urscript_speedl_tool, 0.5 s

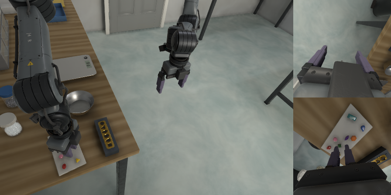R -186 614 289, 0 100 0, 18 0 98, 20. L 161 531 549, 0 100 0, -91 0 -42, 94. Camera 654, 9 74 67, 99 -12 0

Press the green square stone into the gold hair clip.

speedl(in_tool([0.005, -0.010, 0.014, 0.00, 0.00, 0.00]), a=5) # right
rq_move(202) # right
speedl(in_tool([0.000, 0.000, 0.000, 0.00, 0.00, 0.00]), a=5) # left
rq_move(0) # left
